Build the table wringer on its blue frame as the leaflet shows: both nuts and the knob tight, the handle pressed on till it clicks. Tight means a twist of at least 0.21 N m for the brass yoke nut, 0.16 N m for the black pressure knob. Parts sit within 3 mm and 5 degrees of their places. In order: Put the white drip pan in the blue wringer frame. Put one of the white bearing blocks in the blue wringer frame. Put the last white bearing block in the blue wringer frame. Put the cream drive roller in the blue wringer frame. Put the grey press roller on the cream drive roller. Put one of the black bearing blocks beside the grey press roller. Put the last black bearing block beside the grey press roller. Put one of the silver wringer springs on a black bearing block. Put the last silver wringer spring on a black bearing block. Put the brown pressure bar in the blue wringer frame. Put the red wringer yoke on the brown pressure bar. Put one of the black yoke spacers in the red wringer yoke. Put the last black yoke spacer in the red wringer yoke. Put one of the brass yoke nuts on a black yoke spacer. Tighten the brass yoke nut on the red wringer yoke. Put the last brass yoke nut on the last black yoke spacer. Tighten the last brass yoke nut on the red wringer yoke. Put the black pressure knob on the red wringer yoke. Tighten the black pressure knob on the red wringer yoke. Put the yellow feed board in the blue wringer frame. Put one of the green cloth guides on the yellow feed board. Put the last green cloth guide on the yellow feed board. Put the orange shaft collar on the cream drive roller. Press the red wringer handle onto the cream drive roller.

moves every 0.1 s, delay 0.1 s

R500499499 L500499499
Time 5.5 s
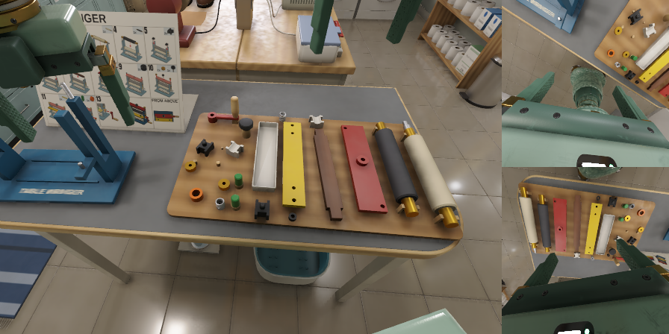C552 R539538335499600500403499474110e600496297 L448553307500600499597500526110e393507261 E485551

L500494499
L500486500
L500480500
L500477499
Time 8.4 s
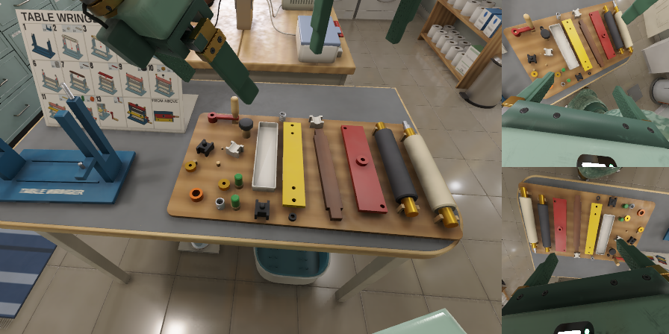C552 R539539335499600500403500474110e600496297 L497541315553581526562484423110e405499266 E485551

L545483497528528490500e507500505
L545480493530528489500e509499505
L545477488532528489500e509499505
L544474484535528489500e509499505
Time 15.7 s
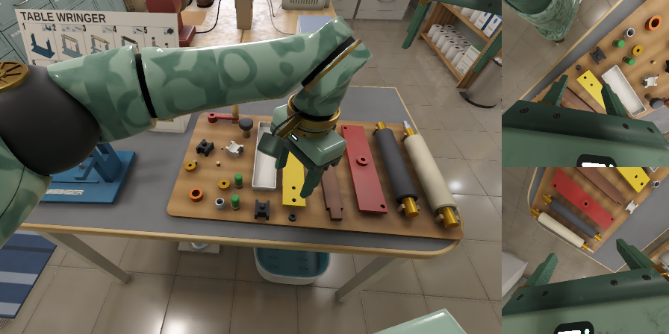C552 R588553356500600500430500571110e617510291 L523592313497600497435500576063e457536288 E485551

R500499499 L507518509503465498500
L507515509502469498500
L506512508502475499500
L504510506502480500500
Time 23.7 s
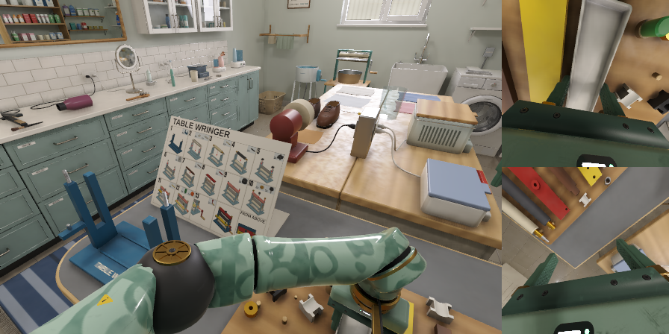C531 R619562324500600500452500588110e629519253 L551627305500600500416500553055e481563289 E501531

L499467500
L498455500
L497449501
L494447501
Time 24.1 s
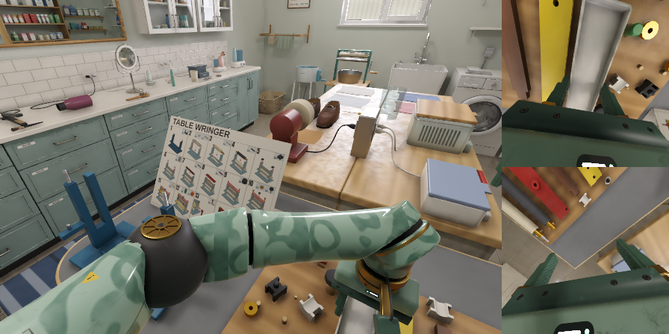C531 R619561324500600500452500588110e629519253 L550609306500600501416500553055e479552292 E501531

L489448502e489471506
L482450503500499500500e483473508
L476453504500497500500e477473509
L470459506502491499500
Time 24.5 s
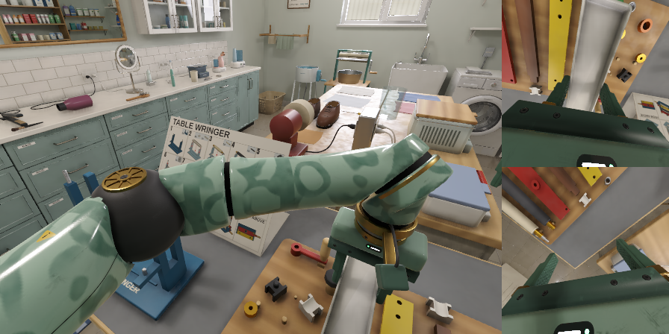C531 R619561324500600500452500588110e629519253 L543587307500600501414500552055e471539296 E501531

L465465508504484498500
L458471509505481498500
L453476510506480498500
L449482511506479499500
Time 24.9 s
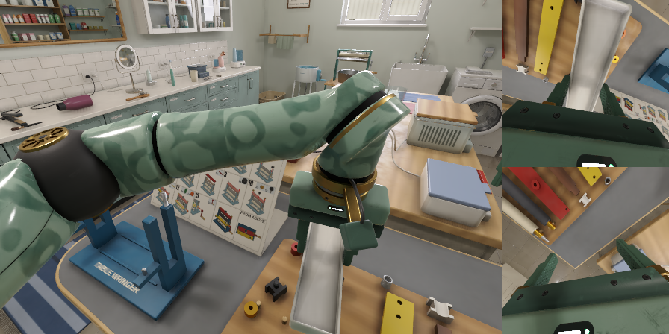C531 R619561324500600500452500588110e629519253 L525574311503599510404500527055e452532300 E501531

L447486512506479500500
L447489512506479500500e454498499
L446491511506479500500
L445493511506479501500
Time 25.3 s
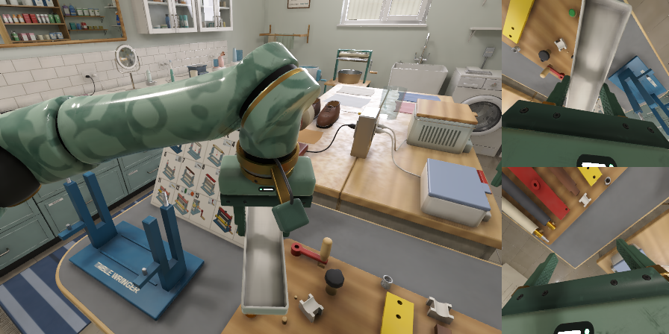C531 R619561324500600500452500588110e629519253 L502569316500598520400501496055e432531299 E501531

L445493511506479502500
L445492511506478502500
L444492511506478503500
L444492511506479503500
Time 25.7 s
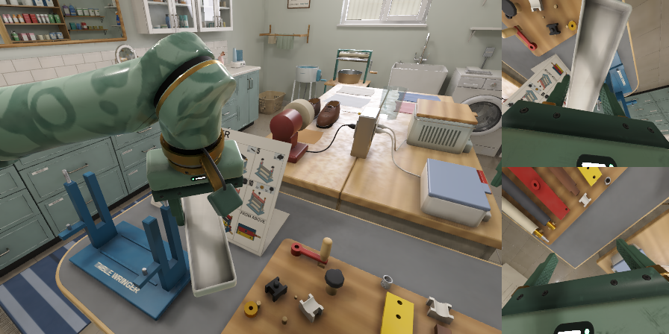C531 R619561324500600500452500588110e629519253 L478565321490596527407500464055e413527294 E501531

L444492510506479504500e466487480
L444492510506479504500e470487480
L444492510505479504500e474485478
L444492510505479505500e476484477
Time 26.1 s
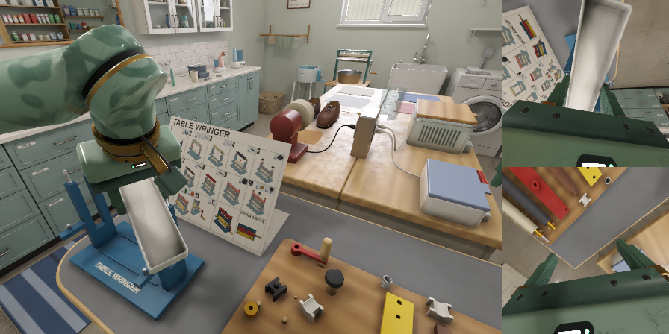C531 R619562324500600500452500588110e629519253 L453562326476592530423500437055e399522285 E501531

L444491509505479505500e480485478
L446492508504480505500e484487480
L450493508503482506500e488488483
L460496506503485505500e492489486
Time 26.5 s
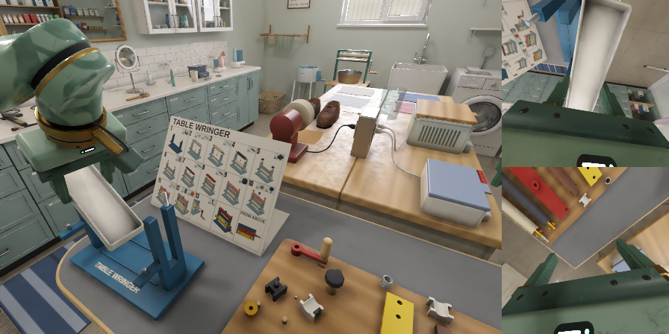C531 R619561324500600500452500588110e629519253 L430559330461588526444500417055e392516276 E501531

L471498504502490503500
L484499502501495502500
hold
L499500500
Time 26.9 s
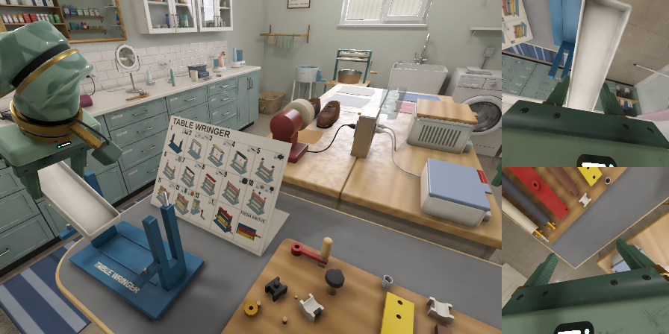C531 R619561324500600500452500588110e629519253 L422558331456587524453500412055e390515273 E501531

hold
hold
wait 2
E506502
L500499499 E520506
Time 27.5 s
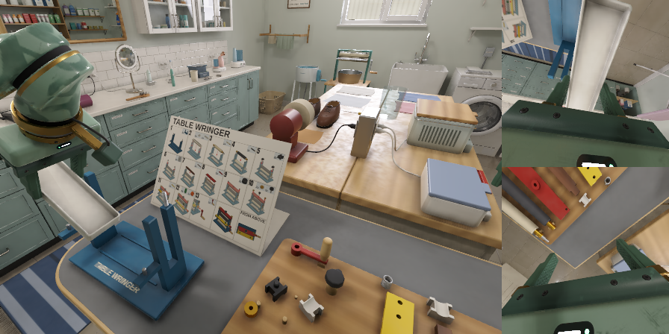C531 R620561323500600500452500588110e629519253 L423558332456587524452500412055e390515274 E501531

E532510
E530510
hold
hold
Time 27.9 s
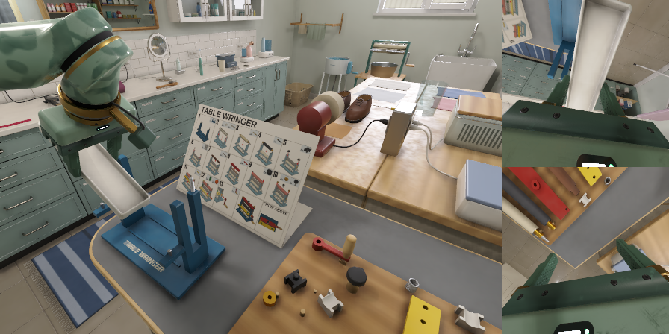C534 R631560309500600500463500593110e632518238 L436557341459587529442500418055e397514287 E508533

hold
hold
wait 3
L503504504
L508512510
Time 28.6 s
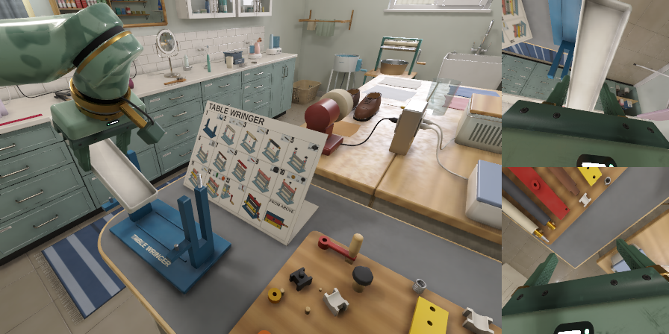C534 R631560308500600500464500593110e632518237 L437557342460587529441500419055e398514288 E508533

L513520517
L516525522
L516528523501501499500
L516531522
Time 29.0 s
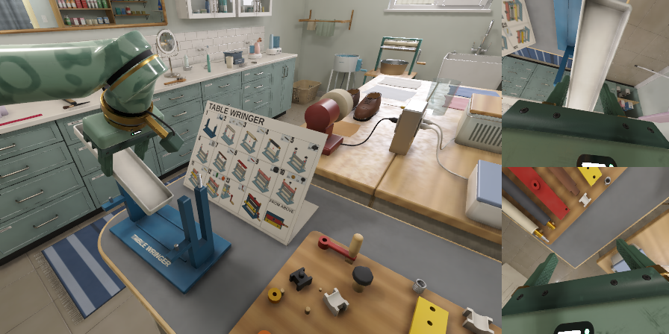C534 R631560308500600500464500593110e632518236 L443567350459587529442499419055e405520296 E508533

L513534518
L510537513
L507538509500500500500
L504539505
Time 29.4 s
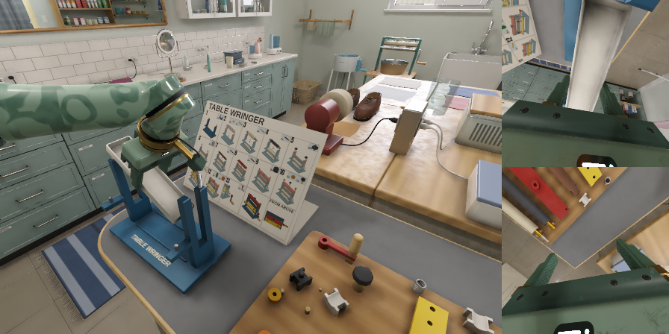C534 R631560308500600500464500593110e632518236 L448583357460587529441500419055e411530302 E508533

L501538501499500497500
L500534500496500494500
L500529500494500492500
L500527499494500492500
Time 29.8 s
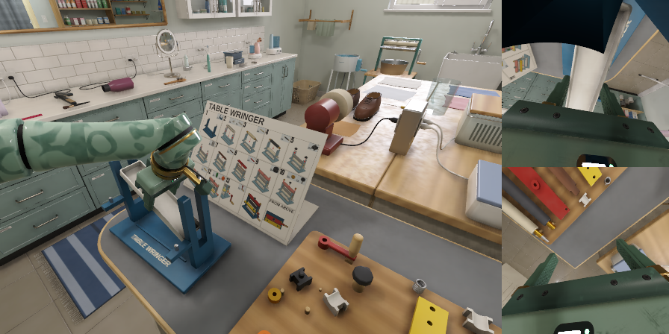C534 R631560308500600500464500593110e632518237 L449599358465590525442500419055e410540303 E508533

L500524499495500493500
L500521499496500493500
L499518499496500493500
L499516499494501492500
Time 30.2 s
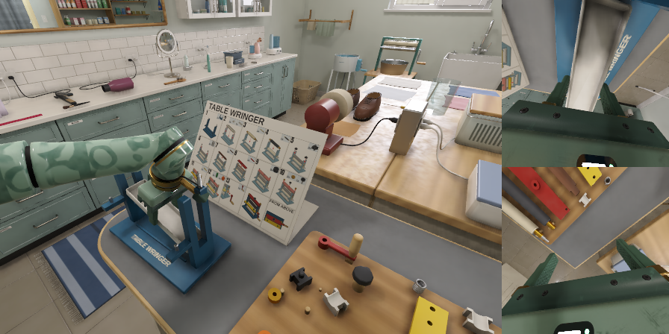C534 R631560308500600500464500593110e632518236 L449610358476595518442500419055e408547302 E508533

L500515499493501491500
L500514500494500490500
L500513500494500490500
L500512499493500491500
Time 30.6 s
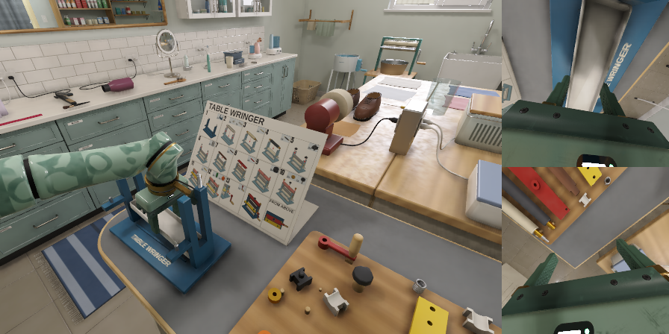C534 R631560308500600500464500593110e632518237 L449617358489599508441500419055e407552301 E508533

L500510499494500492500
L500508499496500494500
L499505499498500497500
hold
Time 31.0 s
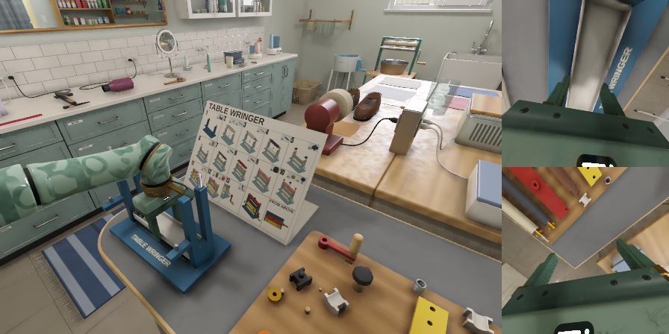C534 R631560308500600500464500593110e632518237 L450621358500600499441500419055e407555301 E508533

hold
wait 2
L500500500
L500502500501499499500
L501503500502499499500
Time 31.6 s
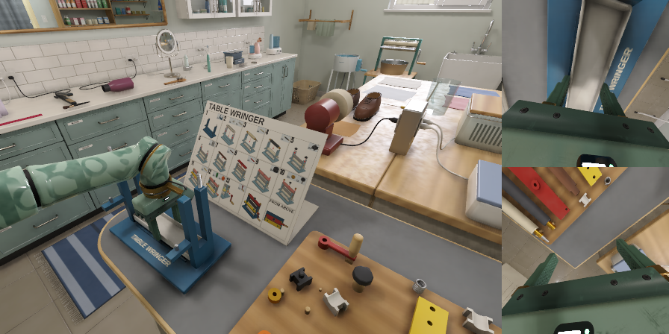C534 R631560308500600500464500593110e632518237 L450622359501600500441500419055e407555300 E508533

L500503500
L500504500
L500504500
L500506499500500500500
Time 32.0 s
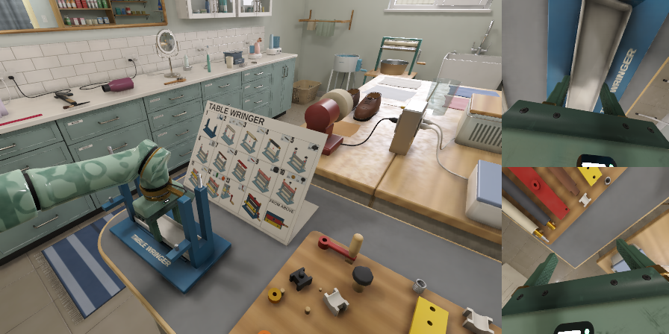C534 R631560308500600500464500593110e632518237 L450623359502600502442502419055e407556300 E508533

L500499499
hold
hold
hold
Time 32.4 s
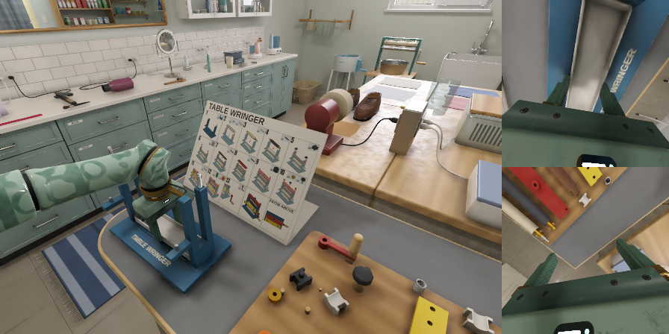C534 R631560308500600500464500593110e632518236 L450623359502600501442502419055e407556300 E508533

hold
hold
hold
L499497499
L499498499
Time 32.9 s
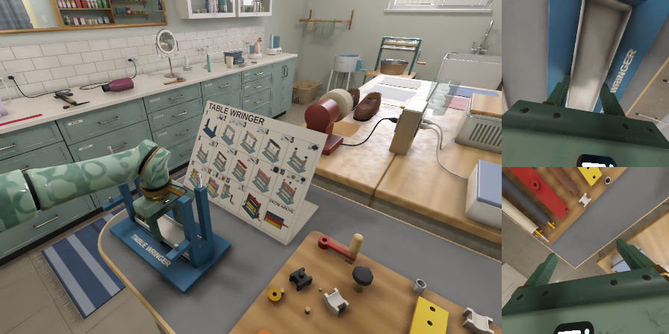C534 R631560308500600500464500593110e632518237 L450623359501600501442502419055e406556300 E508533

L499501499
L500504499
L500504500
L500504500
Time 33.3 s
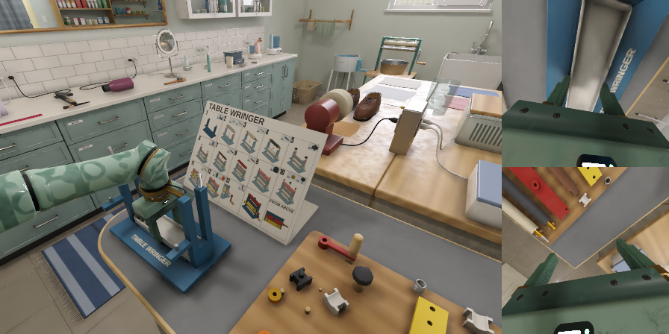C534 R631560308500600500464500593110e632518237 L449624358502600501442502419055e407557300 E508533

L500505500
L500499500
hold
hold
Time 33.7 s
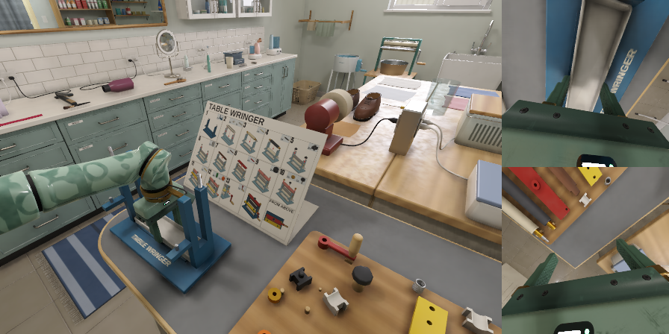C534 R631560308500600500464500593110e632518237 L450624359501600501442502419055e407557300 E508533

hold
hold
hold
L500500499500500500515
hold
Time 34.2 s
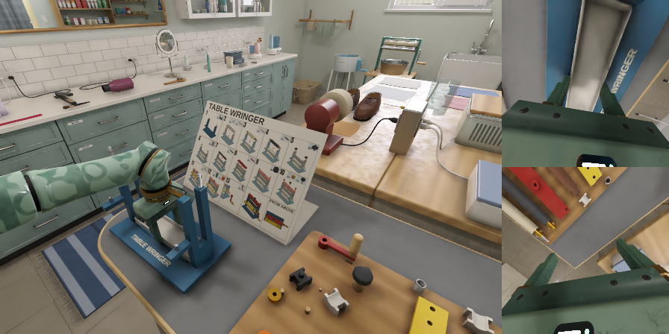C534 R631560308500600500464500593110e632518237 L450624359501600501442502419057e407557300 E508533

hold
hold
L500497500
L500484500
L500469499
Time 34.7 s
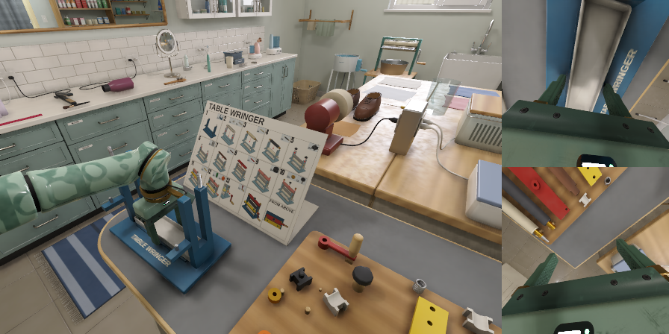C534 R631560308500600500464500593110e632518237 L450623358501600501442502419070e406555300 E508533

L500457499
L500449499
L501446499500500500500
L504446498
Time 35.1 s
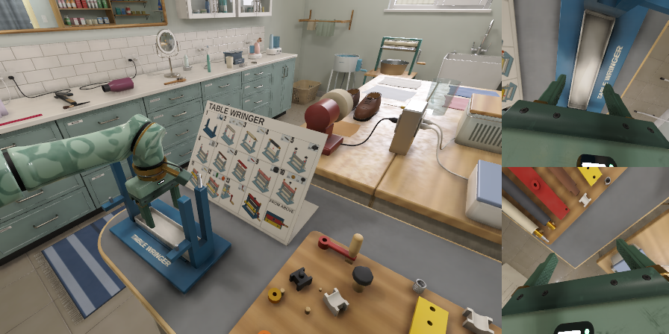C534 R631560308500600500464500593110e632518237 L450603358502600502442502419070e404544300 E508533

L508446496
L513448494
L521452490
L528458486
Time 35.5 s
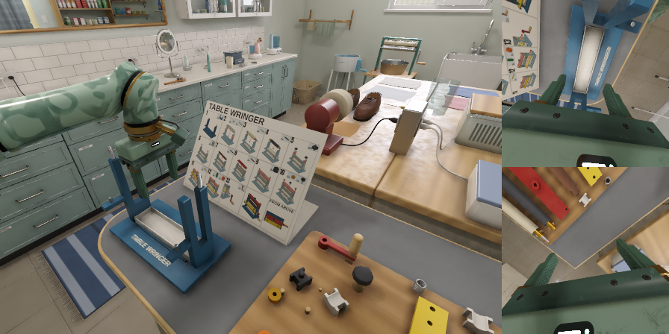C534 R631560308500600500464500593110e632518237 L454580356502600502441503419070e407532300 E508533

L537469482499503499500
L544481479497507497500
L548494477497508497500
L549504477497508497500
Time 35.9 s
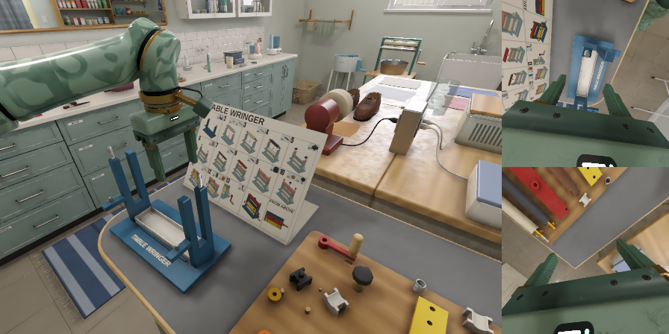C534 R631560308500600500464500593110e632518237 L471568348504600499436502423070e416527303 E508533

L548511477497508497500
L546516477497508497500
L546520477497508496500
L545522478496507497500
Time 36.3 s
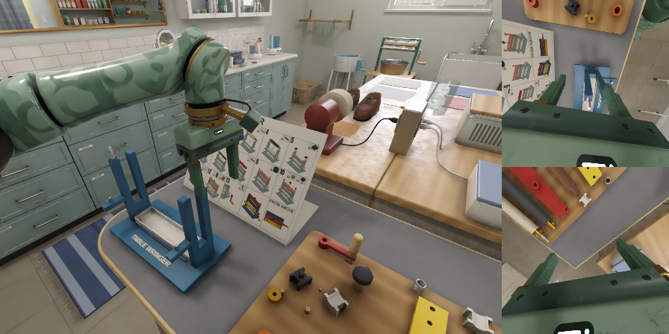C534 R631560308500600500464500593110e632518237 L493574338507600494427501431070e427533307 E508533

L545522478496507497500
L545522478497508497500
L544523478497508497500
L544523478497508497500
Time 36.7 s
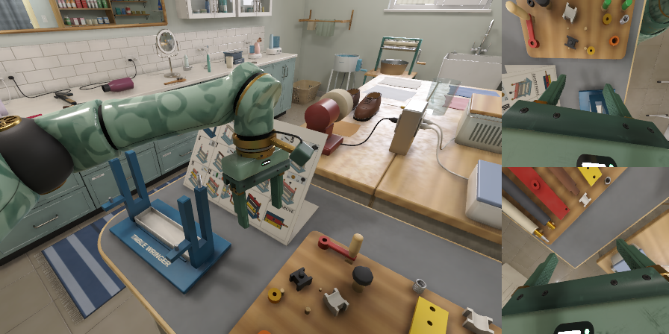C534 R631560308500600500464500593110e632518237 L513584328510599488420500441070e442540310 E508533

L545522478497508497500
L544523478497507498500
L542527479497507498500
L539530481497507498500
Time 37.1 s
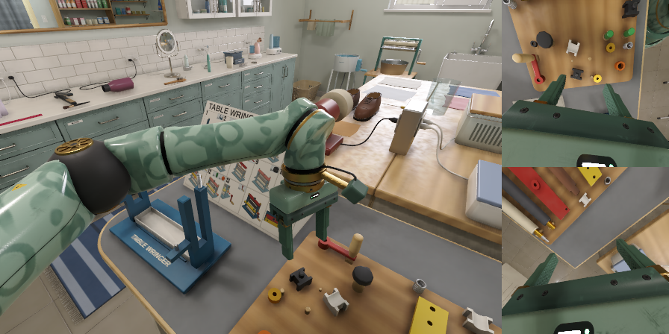C534 R631560308500600500464500593110e632518237 L533594318510598481413500450070e460547308 E508533

L531535485498506498500
L522539489499504498500
L511535494
L504527498
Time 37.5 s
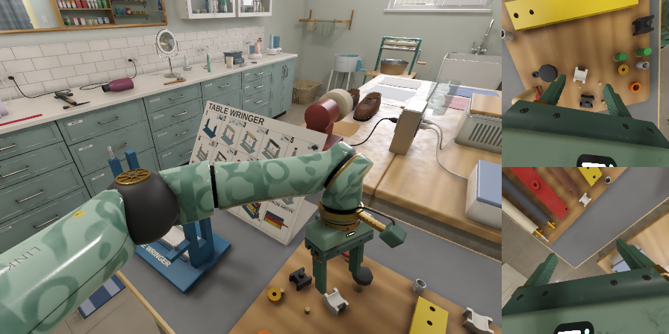C534 R631560308500600500464500593110e632518237 L545610312511597477410500457070e470556304 E508533

L501515500
hold
hold
hold
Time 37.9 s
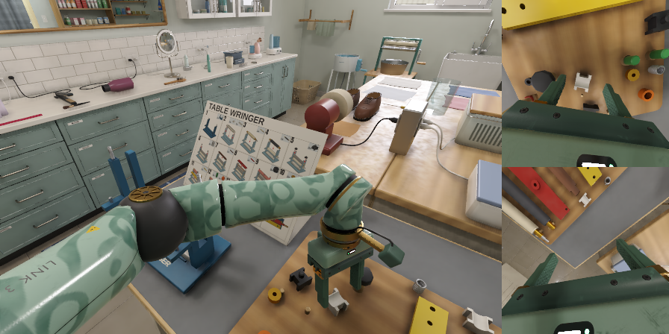C534 R631560308500600500464500593110e632518237 L546616312511597477410500457070e470558303 E508533

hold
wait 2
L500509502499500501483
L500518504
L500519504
